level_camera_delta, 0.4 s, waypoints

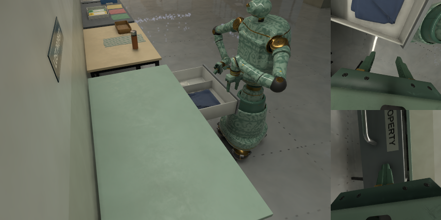R 403 1043 1801, -68 34 -65, -25 -94 -23, 0. L 440 879 1312, 0 100 -1, 91 0 41, 58. Base. Camera 1791, -2 63 78, 100 3 0

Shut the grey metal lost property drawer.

R466500490500501500500 L499500500 B500500500
